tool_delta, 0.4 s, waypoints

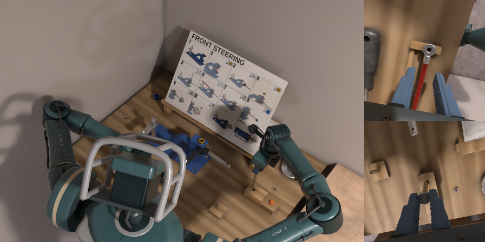R 287 1362 969, -13 98 11, 64 0 77, 16. L -96 1482 960, 1 100 0, -63 1 -77, 28. Base. Camera 1533, 2 76 65, 100 -2 0

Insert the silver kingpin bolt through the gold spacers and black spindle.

R638488463500500500484 L500500500 B500500500
